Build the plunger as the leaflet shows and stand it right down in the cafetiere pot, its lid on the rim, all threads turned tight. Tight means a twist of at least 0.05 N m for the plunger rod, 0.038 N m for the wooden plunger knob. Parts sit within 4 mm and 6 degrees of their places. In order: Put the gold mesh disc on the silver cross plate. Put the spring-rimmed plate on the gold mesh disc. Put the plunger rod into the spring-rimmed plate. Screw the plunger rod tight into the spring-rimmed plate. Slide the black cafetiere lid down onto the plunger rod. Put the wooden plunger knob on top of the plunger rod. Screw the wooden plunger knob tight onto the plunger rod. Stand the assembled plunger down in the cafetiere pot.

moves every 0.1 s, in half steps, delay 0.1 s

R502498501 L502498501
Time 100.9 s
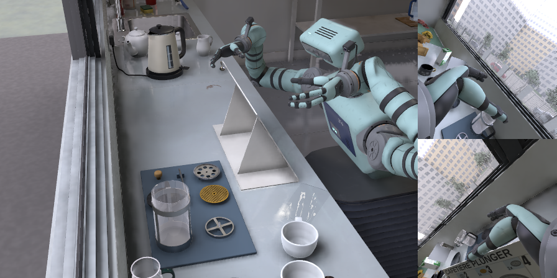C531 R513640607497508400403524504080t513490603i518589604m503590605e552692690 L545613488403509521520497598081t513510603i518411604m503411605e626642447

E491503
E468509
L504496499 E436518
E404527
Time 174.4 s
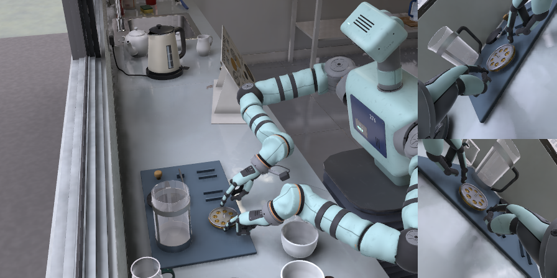C531 R516717518484598492404483477000t528566579i526594601m504534554e533671600 L518717479484599506597517484000t528434579i527406602m505466554e601673421

L500494502i498501500
R502486502 L502486502
R502476502 L502476500
R502466502e496476497 L502464500
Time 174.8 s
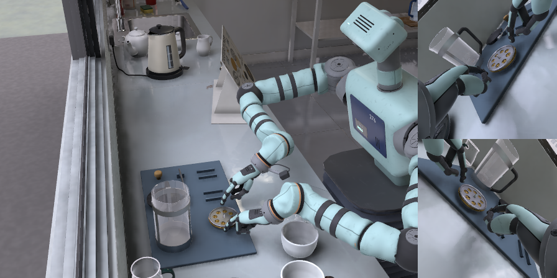C531 R516715518484598492404483477000t528566579i524592602m504534554e533670601 L518715479484599506597517484000t528434579i524408602m505466554e601672421

R502460502 L504458503
R504464503 L504464503
R504474501 L502474502
R502484500
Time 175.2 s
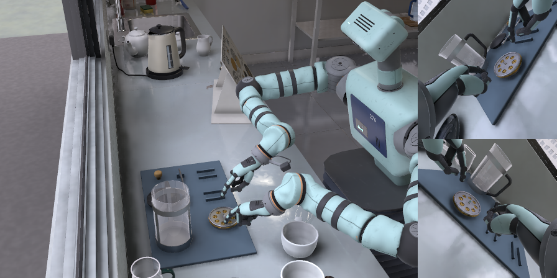C531 R516708518484598492404483477000t528566579i524592602m504534554e532665601 L518708479484599506597517484000t528434579i524408602m505466554e601668420

hold
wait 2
Rt500498502
Rt499487513i499499501m500498509
Rt494463526i497498502m500509534
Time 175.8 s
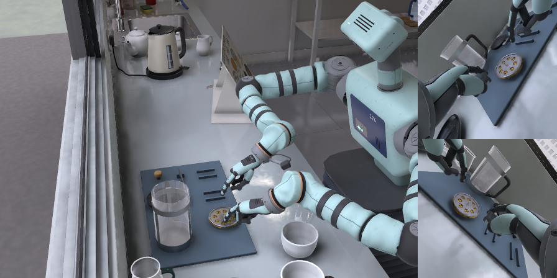C531 R516707518484598492404483477000t528565580i524592602m504533554e532664600 L518707479484599506597517484000t528434579i524408602m505466554e600667420

Rt490441524i496498502m501535548
Rt489439513i497497502m501555540
Rt489457501m501548519
Rt493476496
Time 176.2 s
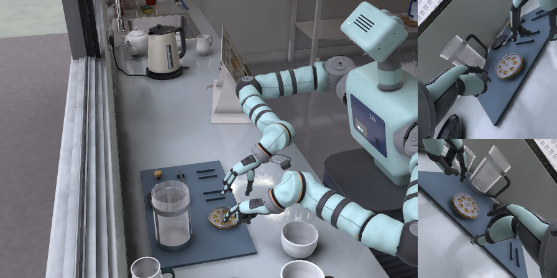C531 R516707518484598492404483477062t518506607i520590604m505572605e532664600 L518707479484599506597517484000t528434579i524408602m505466554e600667420

Rt496489497m500511499
hold
hold
hold
hold
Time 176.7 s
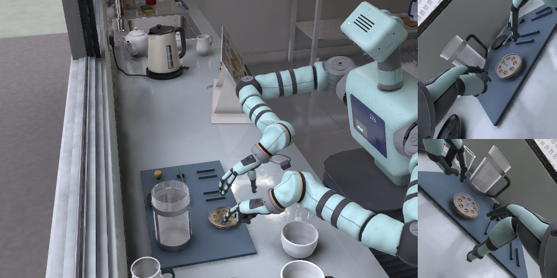C531 R516707518484598492404483477080t513489603i520589604m505590605e532664600 L518707479484599506597517484000t528434579i524408602m505466554e600667420

hold
R485494508492500497500t500509501i500493501m500495500 L498496500502512502500
R468494514481498491500t500514501i500488501m500490500 L494498499502528502500
R451494520471498488500t500515501i500487500m500488500 L490502501504540503500
R436494524464498485500t500512500i500489500m500488500 L488502498505548505500
